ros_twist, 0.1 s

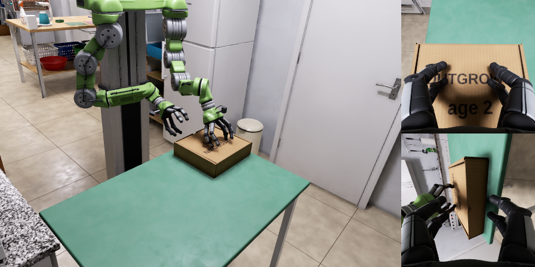R 412 -58 92, 91 0 -41, -41 0 -91, 80, tips 18 -48 147, 18 48 147, -18 47 147, -18 -48 147. L 629 -11 94, 58 0 -81, 0 -100 0, 79, tips 19 48 147, 18 -48 147, -18 -49 146, -18 49 147. Base. Camera 1304 -948 747, -57 67 -48, 73 68 7

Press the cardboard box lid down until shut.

right_twist: {linear: {x: -0.021, y: -0.010, z: 0.010}, angular: {x: 0.00, y: 0.00, z: 0.00}}
right_gripper: {position: 0.080}
right_thumb: {thumb_x: 0.000, thumb_y: 0.000, thumb_z: 0.000}
right_index: {index_x: 0.000, index_y: 0.000, index_z: 0.000}
right_middle: {middle_x: 0.000, middle_y: 0.000, middle_z: 0.000}
right_ring: {ring_x: 0.000, ring_y: 0.000, ring_z: 0.000}
left_twist: {linear: {x: -0.001, y: 0.000, z: -0.005}, angular: {x: 0.00, y: 0.00, z: 0.00}}
left_gripper: {position: 0.080}
left_thumb: {thumb_x: 0.000, thumb_y: 0.000, thumb_z: 0.000}
left_index: {index_x: 0.000, index_y: 0.000, index_z: 0.000}
left_middle: {middle_x: 0.000, middle_y: 0.000, middle_z: 0.000}
left_ring: {ring_x: 0.000, ring_y: 0.000, ring_z: 0.000}
cmd_vel: {linear: {x: 0.000, y: 0.000}, angular: {z: 0.00}}
